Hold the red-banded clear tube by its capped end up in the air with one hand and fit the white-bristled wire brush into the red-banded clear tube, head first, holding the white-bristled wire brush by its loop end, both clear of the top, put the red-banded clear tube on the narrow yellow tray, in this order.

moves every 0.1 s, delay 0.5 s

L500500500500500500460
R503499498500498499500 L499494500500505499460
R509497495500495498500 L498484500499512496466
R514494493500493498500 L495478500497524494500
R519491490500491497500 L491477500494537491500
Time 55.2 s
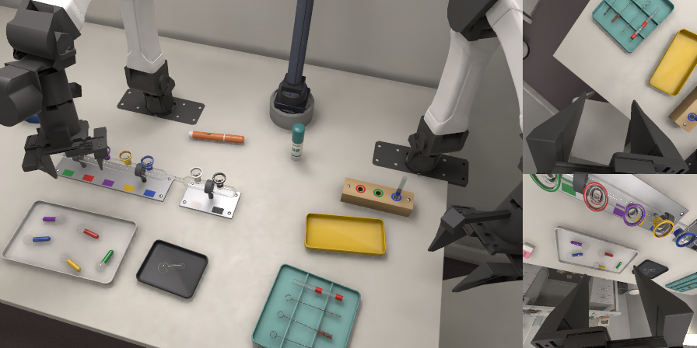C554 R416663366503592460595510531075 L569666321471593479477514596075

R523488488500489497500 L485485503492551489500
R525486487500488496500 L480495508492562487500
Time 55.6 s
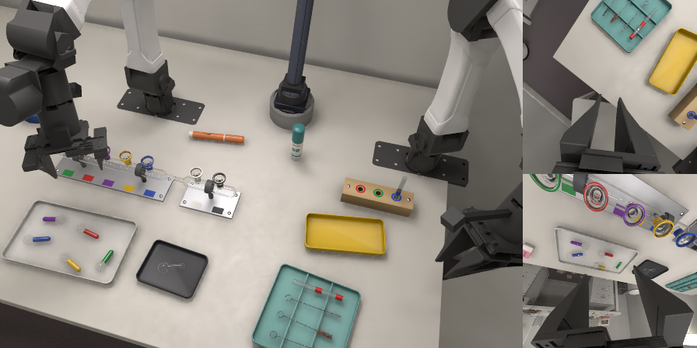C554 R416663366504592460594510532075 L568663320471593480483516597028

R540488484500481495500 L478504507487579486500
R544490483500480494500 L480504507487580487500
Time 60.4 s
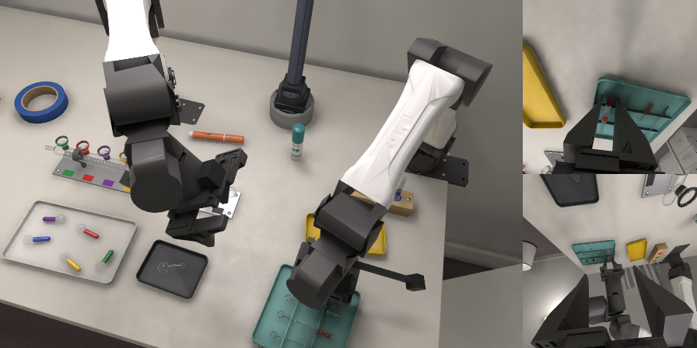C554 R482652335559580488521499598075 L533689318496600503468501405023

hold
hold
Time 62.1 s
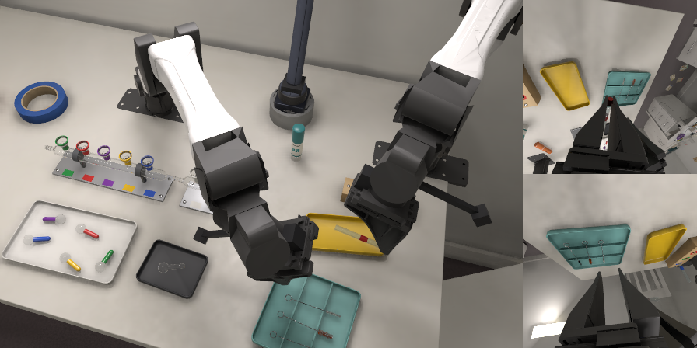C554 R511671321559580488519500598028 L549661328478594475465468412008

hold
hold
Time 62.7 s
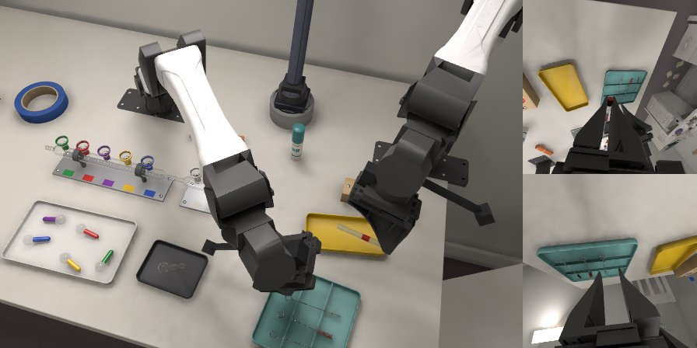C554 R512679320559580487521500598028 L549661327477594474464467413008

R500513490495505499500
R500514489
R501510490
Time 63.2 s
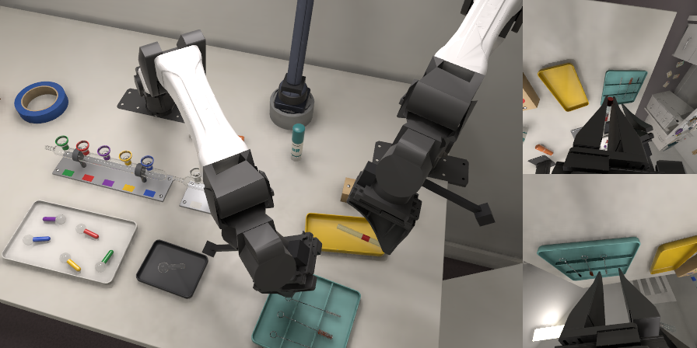C554 R512681320559579486521501598028 L549661327477594473464466413008

R500501494496502499500
hold
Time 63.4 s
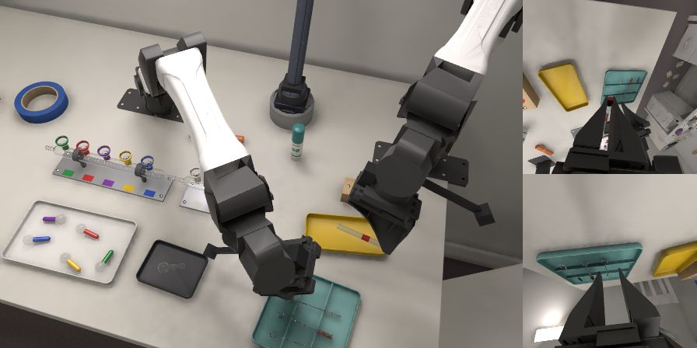C554 R512684320559580485523501597028 L549661327477594473464466413008

hold
hold
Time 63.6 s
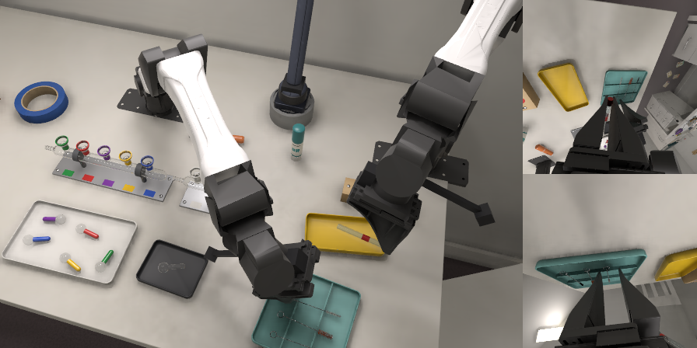C554 R512686319559579484524502597028 L549661327477594473464466413008

hold
hold
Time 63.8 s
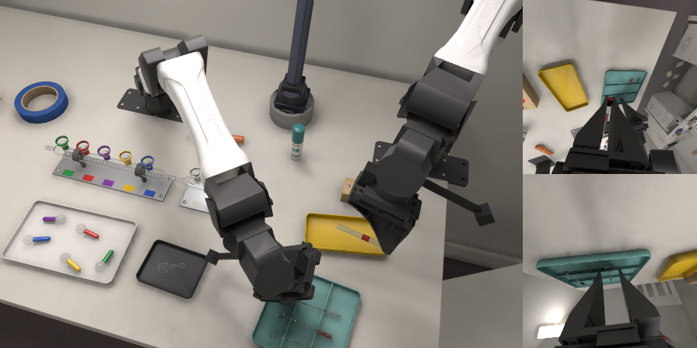C554 R512687318560578483524503597028 L549661327477594473464466413008

hold
R499494497498501500472
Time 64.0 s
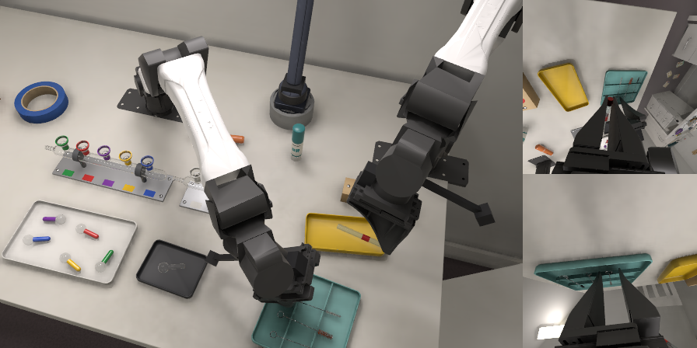C554 R512687318559579483524503597028 L549661327477594473464466413008

R499493497
hold
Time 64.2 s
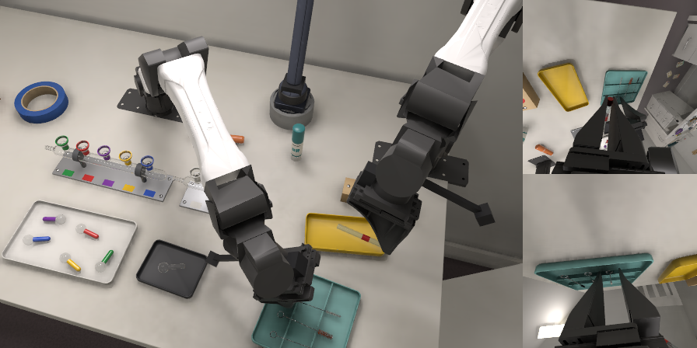C554 R512687318560578482524504597028 L549661327477594473464466413008

hold
hold
hold
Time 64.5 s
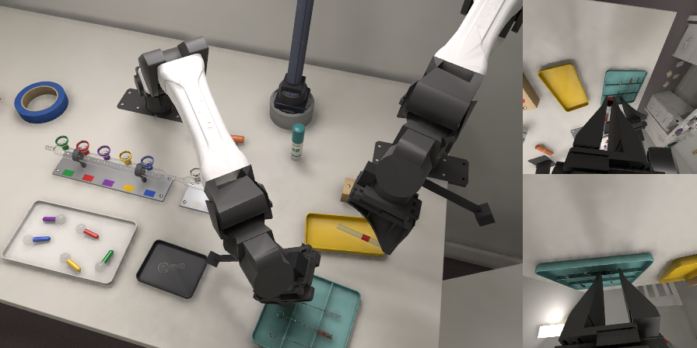C554 R512687318560578482524504597028 L549661327477594473464466413008

hold
R496477496497500498500
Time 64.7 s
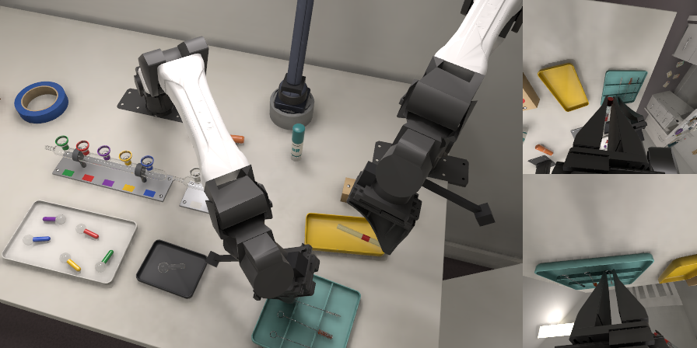C554 R512687318560578482524504597010 L549661327477594473464466413008

R493460496496499498500
R489444497494499499500
R485429500489499502500 L500499498
R484426509480495505500 L495494502
R484435521472492509500 L489489506499500501500
R480452533464490514500 L485489509500500500500
R480469536459489518500 L482489511501499499500
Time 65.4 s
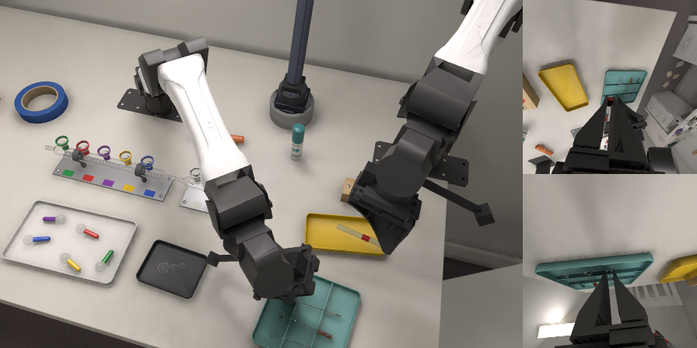C554 R511687318559579483524503597010 L549661327477594473464466413008

R479478533453489519500 L481488512502498499500
R476477525449491519500 L482489514
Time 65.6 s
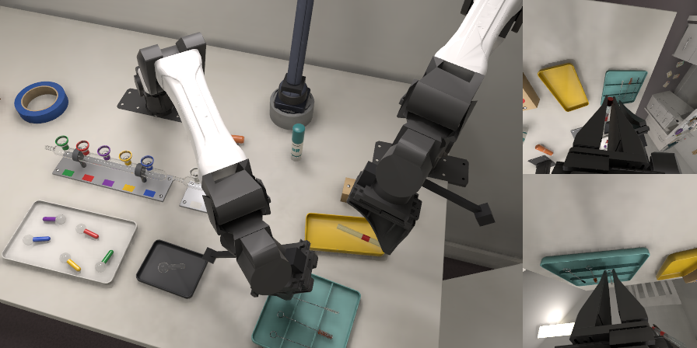C554 R510679318559578481523506597010 L548661327477594474464466413008

R473469519444495517500 L483490515
R472460518441498516500 L485489515
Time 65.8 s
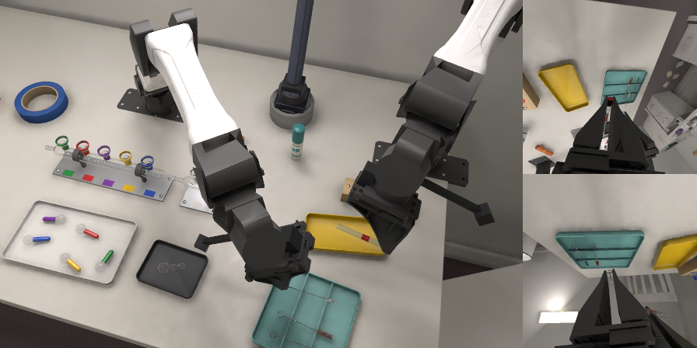C554 R507668322558577473520518596010 L547661328477594474463466413008

R472453520440501514500 L487489513
R470450525440504513500 L489491512
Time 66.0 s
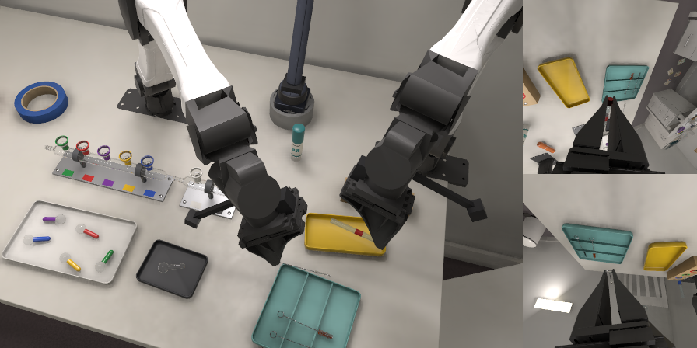C554 R504666331553577466512533594010 L544659329476593473462466414008

R467447530441510511500 L491492510
R464446535442515509500 L493494508
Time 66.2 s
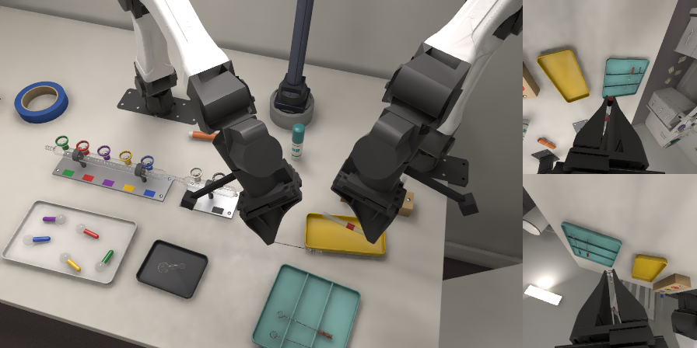C554 R501667339549575455502550586010 L540657331476594474461467414008

R467448535448519507500 L494494507500497498500
R473451530456521504500 L495495505
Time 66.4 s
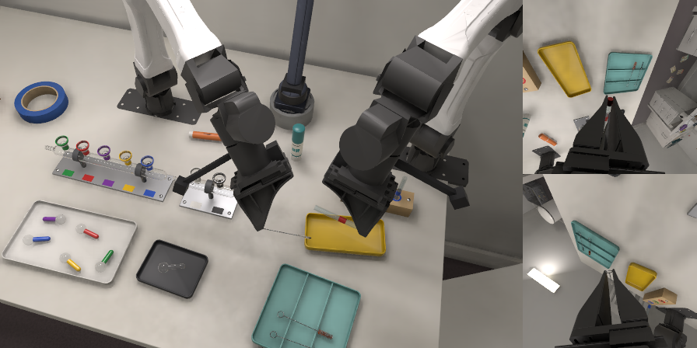C554 R497665344545567441494569572010 L538656333476594475461467414008

R486453515466520499500 L496495504
R498457501476517495500
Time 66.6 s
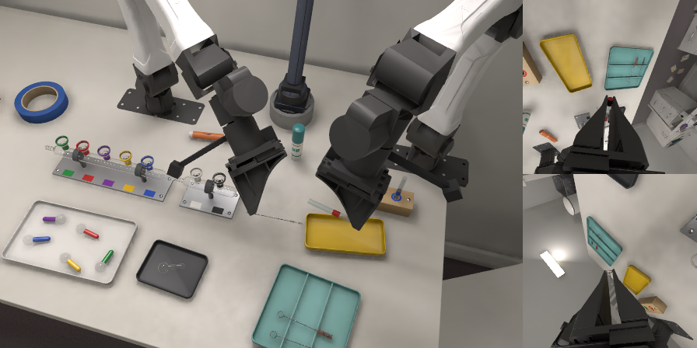C554 R493662350542553427488583554010 L535654335476594475462467414008

R501468495
hold
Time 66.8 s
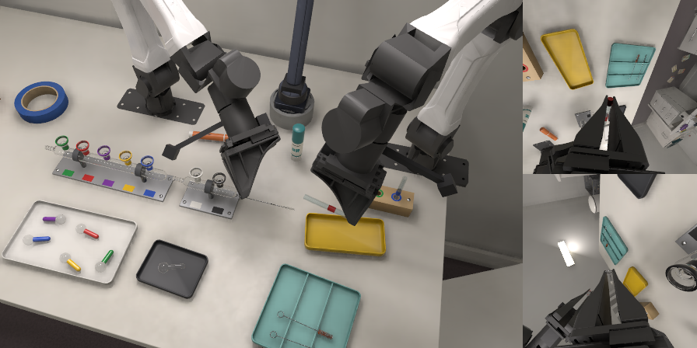C554 R490659357538537415483593533010 L534654336476594475462467413008

R501479496
hold
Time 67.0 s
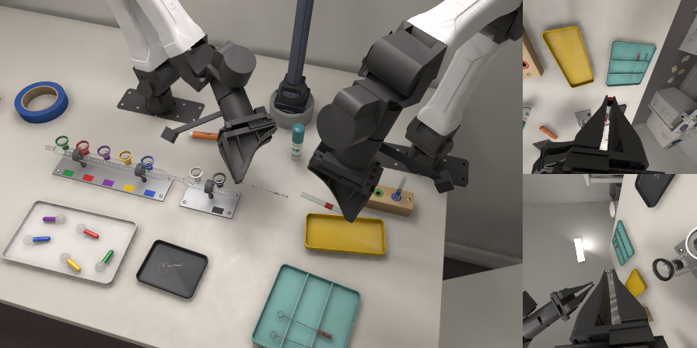C554 R488655362532522408480597516010 L533653337476594475462467413008

R501491499497502497500
hold
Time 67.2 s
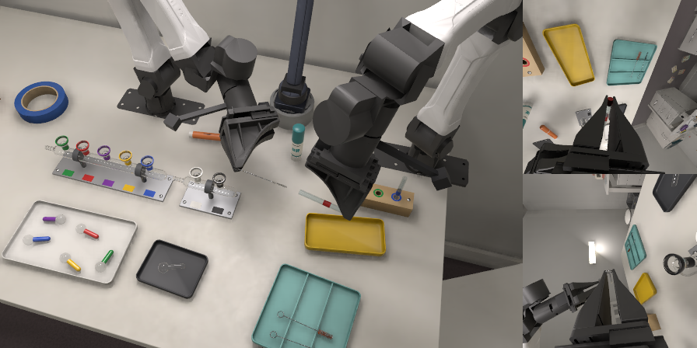C554 R488652363526513404481598508010 L533653338477594475463467413008

hold
R502492500497500499500 L497499503501498500500
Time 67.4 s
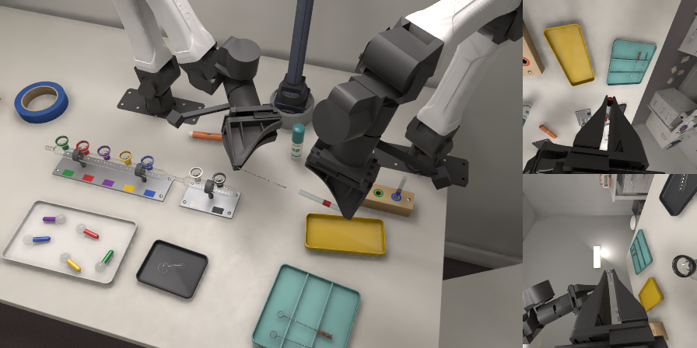C554 R488649362522509403483598505010 L533653338477594475463467413008

R501491499497500501500 L494500507502497501500
R501490499496500502500 L492500510502497502500
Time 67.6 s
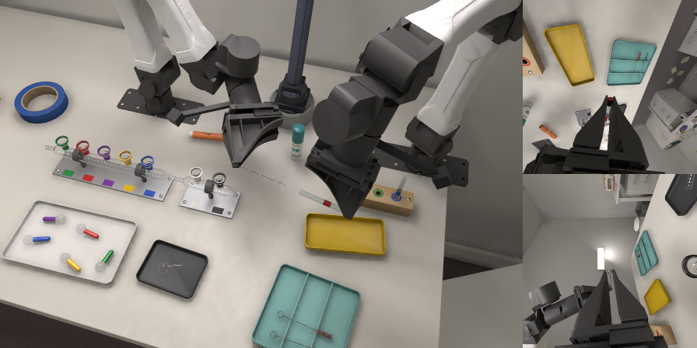C554 R487648362521507403485599504010 L533653338477594475463467413008

R501490499 L492500511502496502500
R501489500496500502500 L493500510502496502500
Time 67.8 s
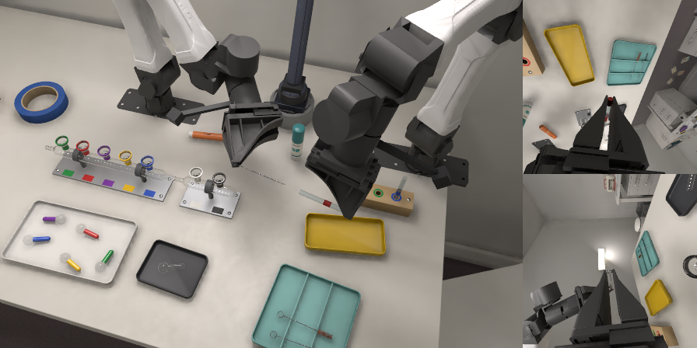C554 R487647361521507402485599503010 L533653338477594475463467413008

R501490500 L494500509502495502500
R501491500497500501500
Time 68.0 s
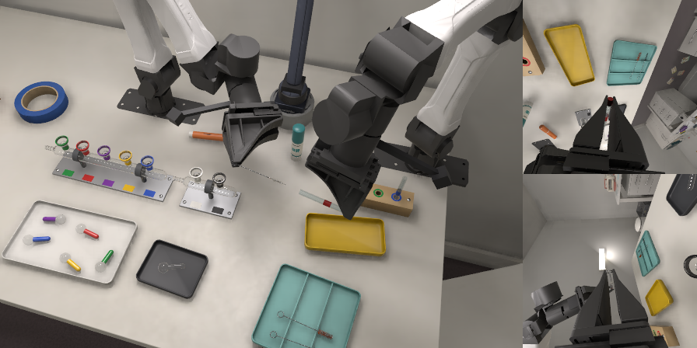C554 R487647361521506402485599503010 L533653338477594475463468413008

L497499504
hold
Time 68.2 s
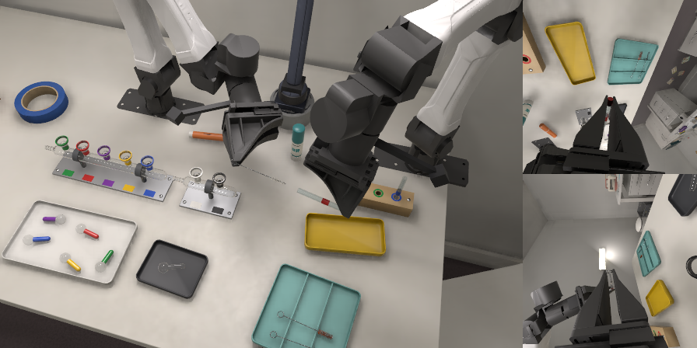C554 R487646361521505402484599502010 L532653339476594475464468412008

hold
hold
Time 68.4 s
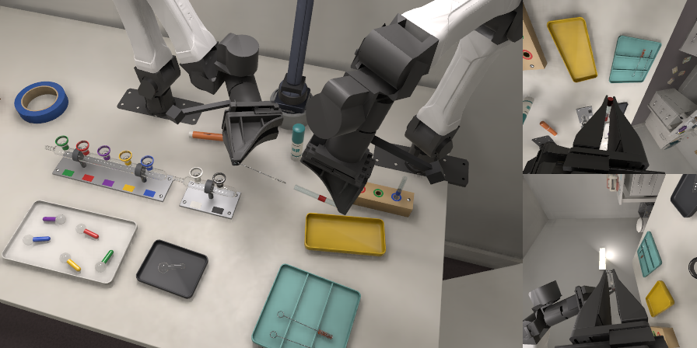C554 R487646361521505402483598501010 L531653341476594476466468412008

R503494500498499500500 L498499501
R506494500498497502500 L498499502
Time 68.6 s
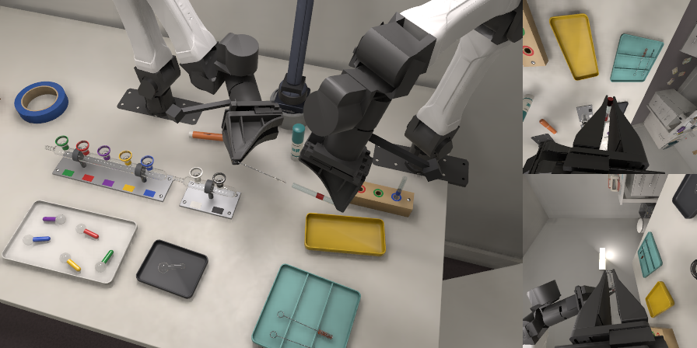C554 R487645361521504402481598500010 L530653342476594476467469411008

R507494500498496503500
R507494500498496504500 L498499502501498501500
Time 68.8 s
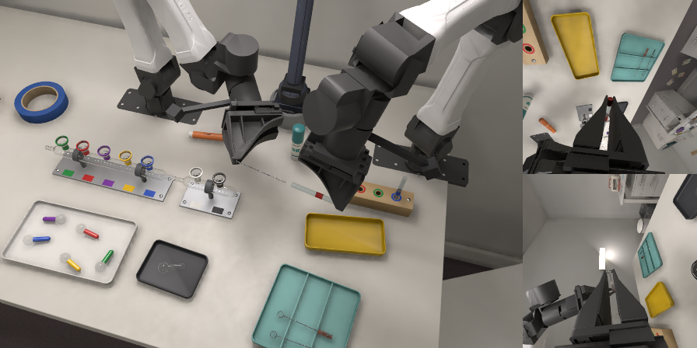C554 R488645361521504402481598500010 L530653342475594476468469410008

hold
hold
R504495500 L499499501500499500500
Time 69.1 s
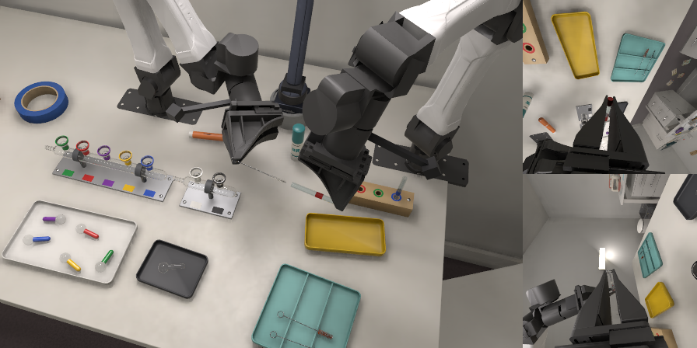C554 R488645361521504402480598500010 L530653342475594476468469410008

hold
hold
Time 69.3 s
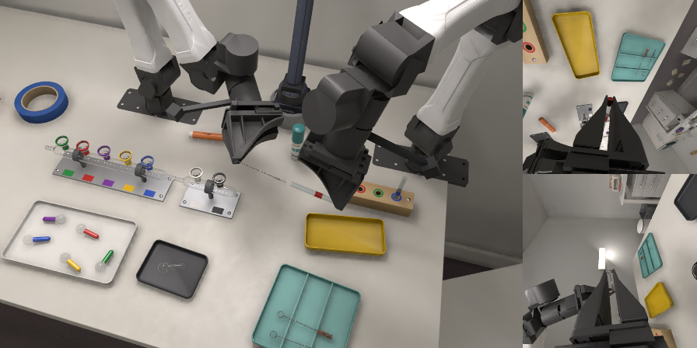C554 R488645361522504403479598499010 L530653342475594476468469410008

R503495500499499500500 L497499503502498501500
R502495500 L496500505504498503500
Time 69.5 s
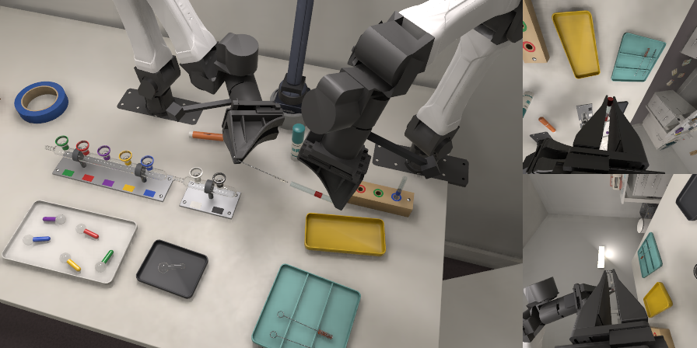C554 R488645361523504403477597499010 L530653342475594476469469410008

R503495500 L495500507
R505495500499498500500 L494500508
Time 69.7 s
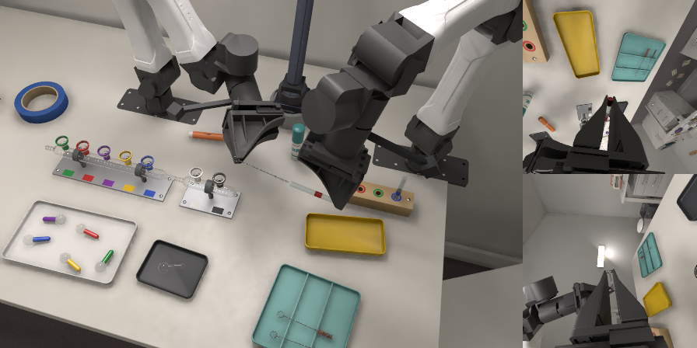C554 R489645361523504403476597498010 L530653342475594476469469410008

R506495500499497500500 L494500508
L494499508502499502500
R506496500499497500500 L495499506
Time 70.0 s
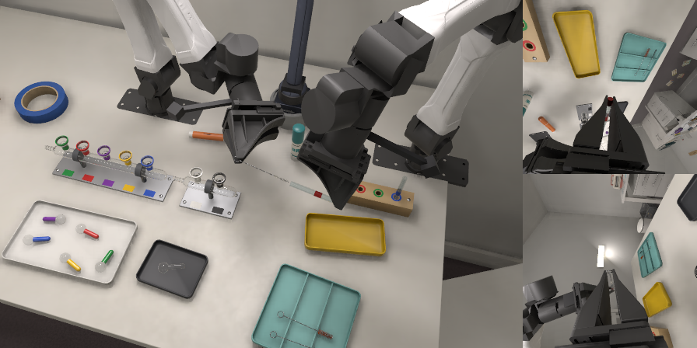C554 R489645361523504403476597498010 L530653343475594477470469410008

hold
hold
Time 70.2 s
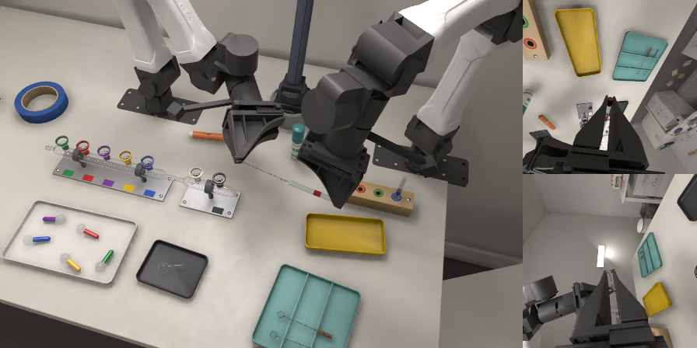C554 R489645361523504403476597498010 L529653343474594478471471409008

hold
hold
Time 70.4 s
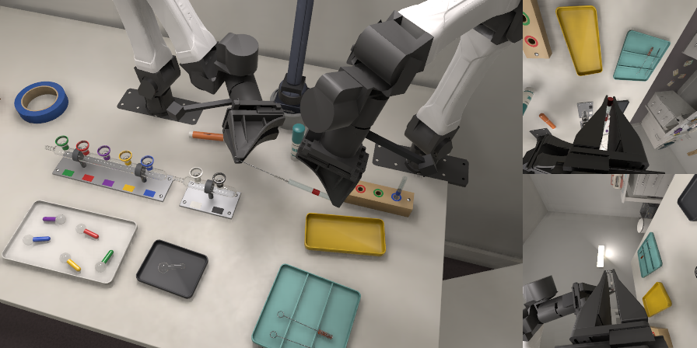C554 R489644361524504403476597498010 L529653344474594478471471409008

hold
R511496498499498498500
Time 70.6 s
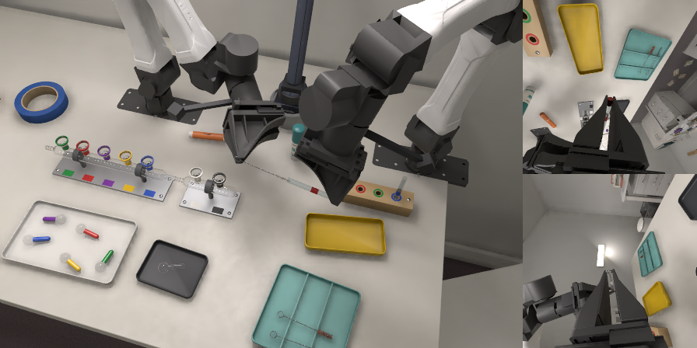C554 R489644361524504403476597498010 L529654345474594479471471409008

R518497495499497496500
R526499492499497495500
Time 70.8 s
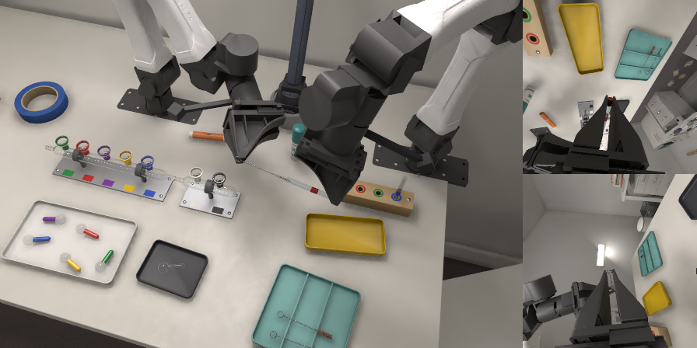C554 R489644361525504403476597498010 L529654345474594479472471409008

R531499490
R531499490498498494500
R529499490498500495500
R528499490
